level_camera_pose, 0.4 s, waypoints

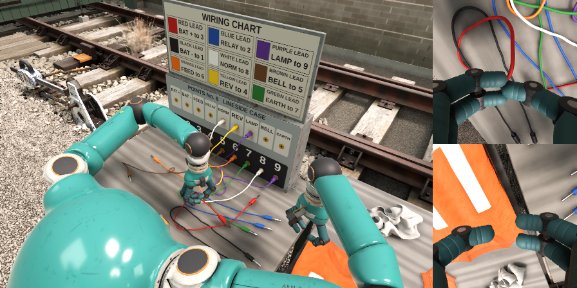R 251 702 497, 0 100 0, -53 0 85, 21, tips 0 -19 130, 12 18 131, -12 19 130. L -50 759 670, -1 100 0, 91 1 42, 0, tips 0 6 129, 12 -6 129, -12 -4 131. Base. Camera 1705, 1 62 79, 100 -1 0
R563676374500600500447500585021t500500500i500500500m500500500 L487690417499600500591501542000t500500500i500500500m500500500 B500500500

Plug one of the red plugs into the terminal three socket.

R563676374500600500447500585020i500501500m500500501 L482701424499600500588501548000t500488491i500509495m500512492
